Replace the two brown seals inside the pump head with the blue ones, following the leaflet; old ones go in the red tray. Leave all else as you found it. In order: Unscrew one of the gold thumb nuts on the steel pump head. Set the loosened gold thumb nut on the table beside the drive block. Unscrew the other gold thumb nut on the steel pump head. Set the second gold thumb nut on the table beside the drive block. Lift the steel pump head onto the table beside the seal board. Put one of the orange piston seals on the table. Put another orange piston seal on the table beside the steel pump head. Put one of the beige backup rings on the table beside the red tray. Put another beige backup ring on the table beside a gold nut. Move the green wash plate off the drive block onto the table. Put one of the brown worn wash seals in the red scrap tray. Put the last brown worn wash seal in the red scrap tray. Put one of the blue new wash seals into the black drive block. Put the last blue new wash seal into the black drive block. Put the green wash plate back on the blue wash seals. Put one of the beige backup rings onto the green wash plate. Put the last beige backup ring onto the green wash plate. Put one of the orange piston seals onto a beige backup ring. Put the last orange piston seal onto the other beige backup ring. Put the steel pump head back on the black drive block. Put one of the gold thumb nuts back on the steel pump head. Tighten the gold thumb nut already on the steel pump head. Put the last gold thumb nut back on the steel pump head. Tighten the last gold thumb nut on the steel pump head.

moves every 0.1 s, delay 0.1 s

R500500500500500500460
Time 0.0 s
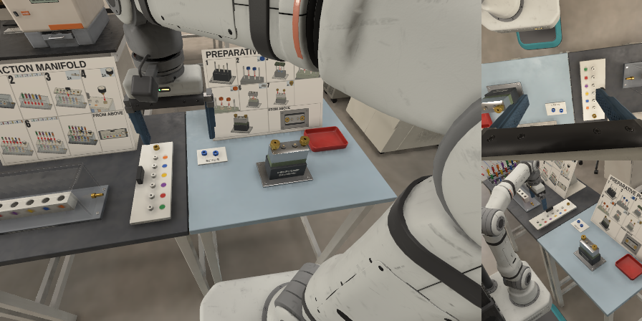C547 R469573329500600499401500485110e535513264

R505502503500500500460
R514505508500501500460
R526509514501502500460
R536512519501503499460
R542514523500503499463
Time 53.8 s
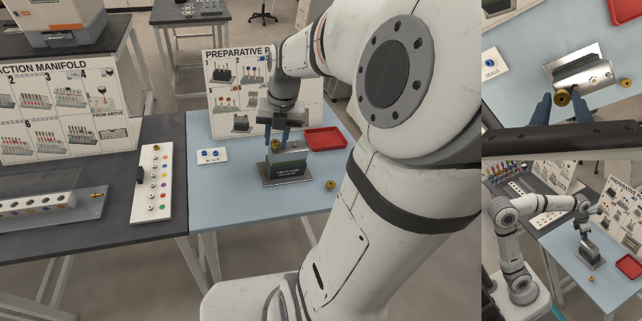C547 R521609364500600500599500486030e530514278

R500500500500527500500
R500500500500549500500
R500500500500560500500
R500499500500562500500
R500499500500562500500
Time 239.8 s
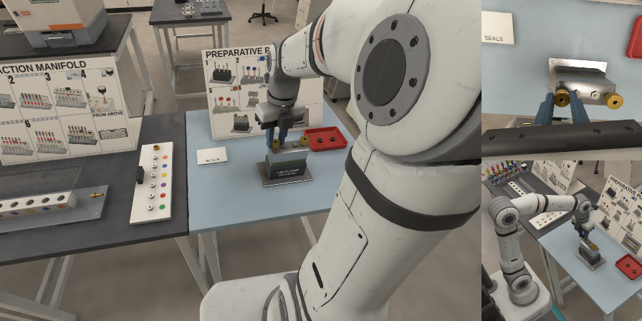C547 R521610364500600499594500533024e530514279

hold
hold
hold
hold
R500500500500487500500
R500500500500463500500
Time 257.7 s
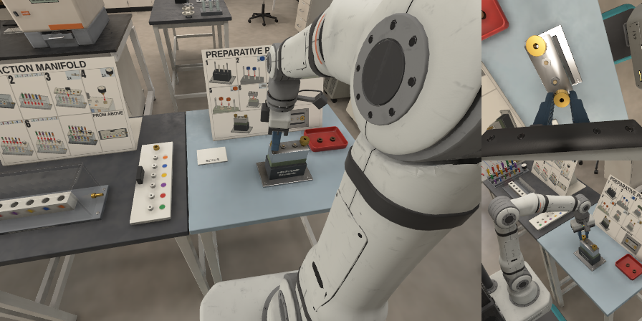C547 R521610364500600499465499406024e530514279

R500499500501562500500
R500499500501562500500
R500500500501562500500
R500500500501562500500
R500500500501562499500
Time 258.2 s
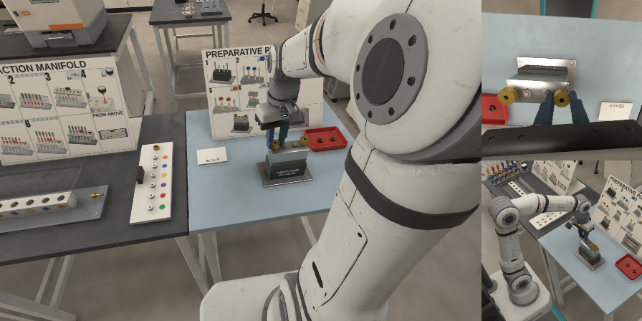C547 R521610364500600499400499490024e530514279

R500500500501562499500
R500500500501562499500
R500500500501562500500
R500500500500563500500
R500500500500563500500
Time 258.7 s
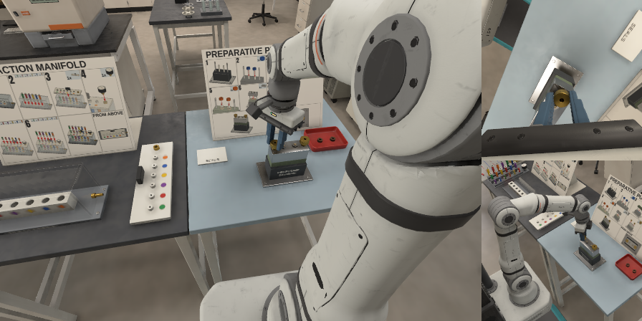C547 R521610364500600500446500584024e530514279

R500500500500485500500
hold
hold
hold
hold
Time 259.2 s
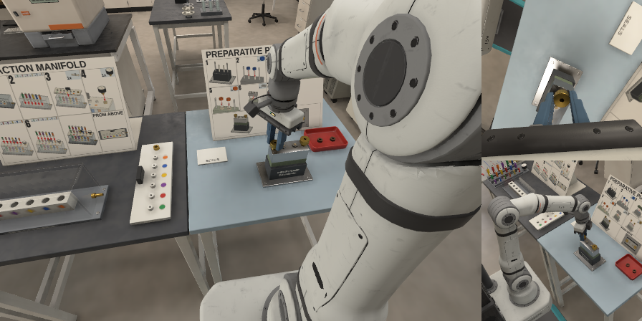C547 R521610364500600500436500577024e530514279

R500500500500499500512
hold
hold
hold
R500496500500499500500
R501486500500497500500
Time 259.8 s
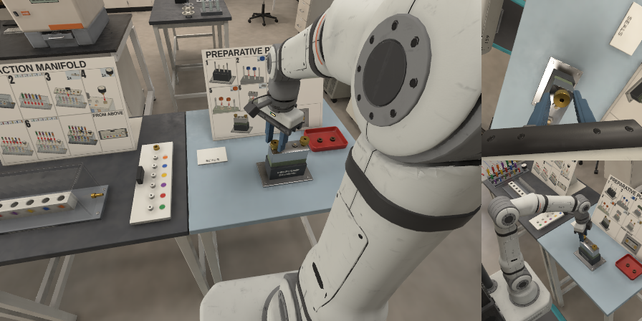C547 R521610364500600500436500577036e530514279

R504474498500491500524
R515465492500478500500
R527460486500466500500
R536463481500460499500
R541468479499459499500
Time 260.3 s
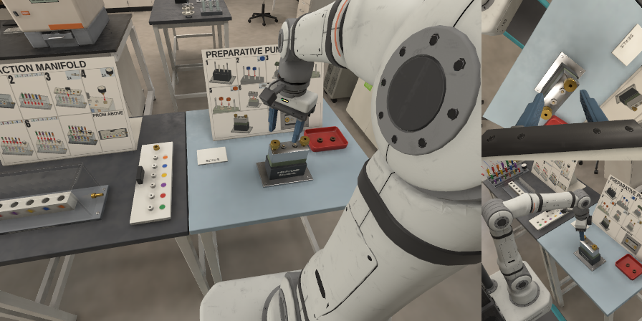C547 R529595360499600501413499549060e531513268

R543473477499460499500
R542477478499463500500
R534483482499471500500
R523490489499480499500
R511496495499490499500
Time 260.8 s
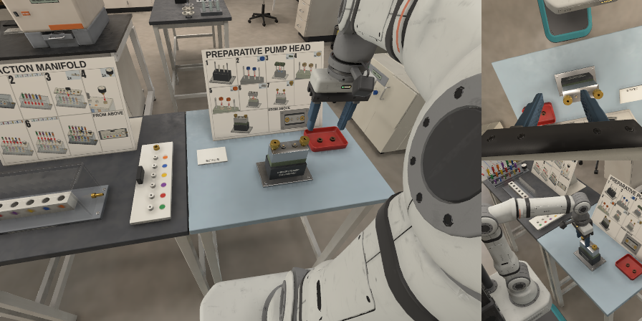C547 R549583350499600501401499488060e529514259

R504499498
hold
hold
hold
hold
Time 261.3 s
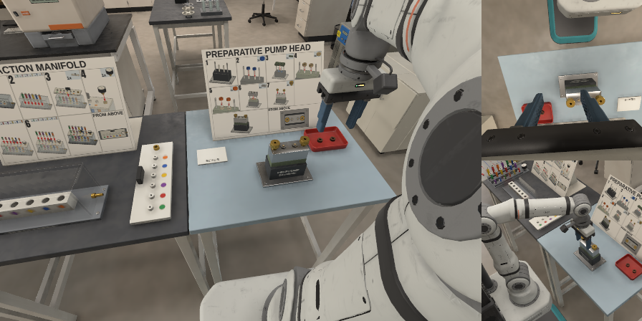C547 R550582349500600500401500483060e529514259

hold
hold
hold
hold
hold
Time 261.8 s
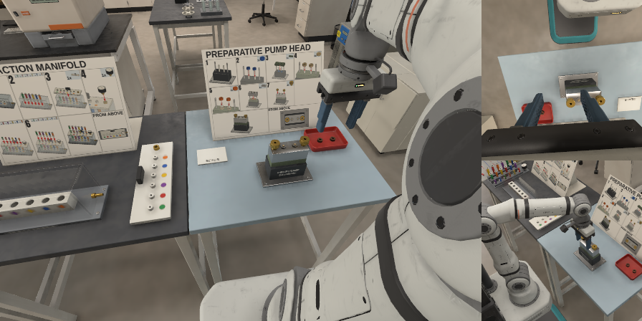C547 R550582349500600500401500483060e529514259

done
